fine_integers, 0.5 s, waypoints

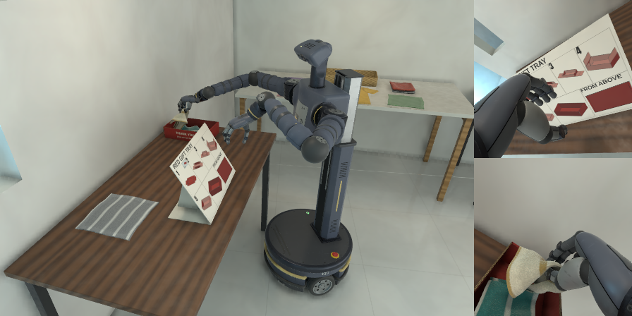R 662 -535 933, 34 -22 -91, 77 -49 40, 4, tips 15 41 123, 21 59 125, 5 60 125, -13 56 122, -28 58 109. L 480 156 1054, 10 -2 -99, -97 23 -10, 52, tips 15 -13 124, 21 -80 125, 4 -80 126, -13 -81 122, -27 -83 110. Base. Camera 753 1405 1703, -19 -85 -50, -97 22 -1
66203,-53491,93336,24173,13375,2809,411,1540,4066,12291,2137,5920,12496,454,6035,12495,-1299,5565,12171,-2804,5784,10929,47953,15596,105443,-19085,24081,-1240,5190,1504,-1324,12446,2102,-8003,12542,389,-8024,12576,-1293,-8050,12150,-2742,-8279,10956,0,0,0

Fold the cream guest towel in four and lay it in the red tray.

66365,-48693,99309,25273,14599,1729,0,1539,4468,12190,2107,5500,12368,455,5873,12454,-1298,5592,12163,-2703,5671,10929,47944,15612,105445,-19105,24057,-1247,5214,1517,-1297,12447,2106,-7968,12541,390,-8019,12580,-1290,-8068,12153,-2731,-8277,10957,-3,0,4
